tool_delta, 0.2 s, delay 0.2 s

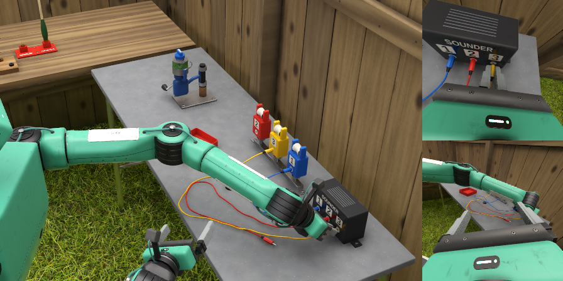R -56 943 994, 34 7 94, 88 -37 -30, 110. L 320 1110 1168, 67 67 31, 42 -1 -91, 10. Base. Camera 1153, 0 57 82, 100 0 0

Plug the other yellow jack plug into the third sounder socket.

R500500500 L513500513500500500490 B499500500
